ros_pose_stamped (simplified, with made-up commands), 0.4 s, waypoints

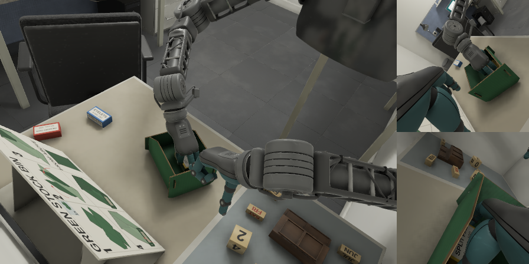R 488 -150 819, -1 -1 -100, 31 95 -1, 86, tips 15 -4 124, 24 98 126, 6 97 125, -10 41 62. L 600 15 984, 24 -10 -96, 20 98 -5, 72, tips 15 12 123, 15 -105 124, 6 -43 74, -10 -40 66. Base. Camera 897 191 1503, -55 -42 -72, -70 70 13
right_pose: {position: {x: 0.4881, y: -0.1501, z: 0.8192}, orientation: {x: -0.156, y: -0.988, z: 0.004, w: 0.006}}
right_gripper: {position: 0.0864}
right_thumb: {thumb_x: 0.0154, thumb_y: -0.0039, thumb_z: 0.1242}
right_index: {index_x: 0.0241, index_y: 0.0976, index_z: 0.1257}
right_middle: {middle_x: 0.0064, middle_y: 0.0975, middle_z: 0.1253}
right_ring: {ring_x: -0.0099, ring_y: 0.0411, ring_z: 0.0617}
left_pose: {position: {x: 0.6004, y: 0.0147, z: 0.9845}, orientation: {x: 0.095, y: 0.986, z: -0.040, w: 0.128}}
left_gripper: {position: 0.0718}
left_thumb: {thumb_x: 0.0147, thumb_y: 0.0124, thumb_z: 0.1229}
left_index: {index_x: 0.0150, index_y: -0.1055, index_z: 0.1237}
left_middle: {middle_x: 0.0064, middle_y: -0.0433, middle_z: 0.0740}
left_ring: {ring_x: -0.0098, ring_y: -0.0404, ring_z: 0.0656}
base: {forward: 0.0000, left: 0.0000, turn_left: 0.000}

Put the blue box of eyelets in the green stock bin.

right_pose: {position: {x: 0.4886, y: -0.1494, z: 0.9427}, orientation: {x: -0.156, y: -0.988, z: 0.004, w: 0.005}}
right_gripper: {position: 0.0857}
right_thumb: {thumb_x: 0.0155, thumb_y: -0.0036, thumb_z: 0.1243}
right_index: {index_x: 0.0241, index_y: 0.0968, index_z: 0.1257}
right_middle: {middle_x: 0.0064, middle_y: 0.0973, middle_z: 0.1253}
right_ring: {ring_x: -0.0099, ring_y: 0.0401, ring_z: 0.0657}
left_pose: {position: {x: 0.6001, y: 0.0146, z: 0.9842}, orientation: {x: 0.095, y: 0.986, z: -0.040, w: 0.128}}
left_gripper: {position: 0.0717}
left_thumb: {thumb_x: 0.0148, thumb_y: 0.0124, thumb_z: 0.1231}
left_index: {index_x: 0.0150, index_y: -0.1055, index_z: 0.1238}
left_middle: {middle_x: 0.0064, middle_y: -0.0435, middle_z: 0.0737}
left_ring: {ring_x: -0.0099, ring_y: -0.0405, ring_z: 0.0648}
base: {forward: 0.0002, left: 0.0000, turn_left: 0.000}
